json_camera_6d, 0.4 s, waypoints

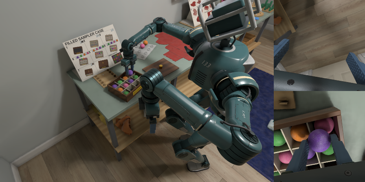R -50 -142 1215, 4 70 71, 64 -57 52, 42. L 56 110 697, 4 70 71, 8 71 -70, 110. Base. Camera 842, -4 -70 -71
{"right": {"position": [-0.050, -0.142, 1.215], "rotation": [-0.771, -0.432, 0.467, 0.635, -0.570, 0.521], "gripper": 0.042}, "left": {"position": [0.056, 0.110, 0.697], "rotation": [0.996, -0.083, 0.023, 0.075, 0.709, -0.701], "gripper": 0.110}, "base": [0.000, 0.000, 0.000]}

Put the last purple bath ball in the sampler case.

{"right": {"position": [-0.048, -0.141, 1.175], "rotation": [-0.771, -0.432, 0.468, 0.636, -0.570, 0.521], "gripper": 0.037}, "left": {"position": [0.056, 0.111, 0.697], "rotation": [0.996, -0.083, 0.023, 0.075, 0.709, -0.701], "gripper": 0.110}, "base": [0.000, 0.000, 0.000]}
